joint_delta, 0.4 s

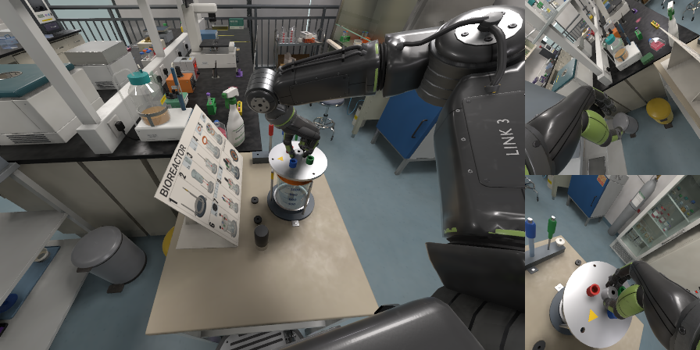R joints 120 27 -122 96 95 -104 144, 485 -228 232, -3 -3 -100, 6 -100 2, 18, tips 15 31 124, 24 64 126, 6 64 126, -10 43 56, -22 42 51. L joints 94 69 -42 102 82 -109 27, 425 386 425, 0 1 -100, -100 0 0, 32, tips 15 -23 124, 21 -71 125, 4 -70 125, -12 -71 121, -27 -72 109. Torso joints 462. Base. Head -15 46. Camera 103 -20 582, 67 -18 -72, -26 -97 0

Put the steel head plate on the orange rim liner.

R492502498503493505506485t504535483i496480493m499481490r500500500l501499501 L500501500501501500500501t501500500l500500500 B500500500 E501500
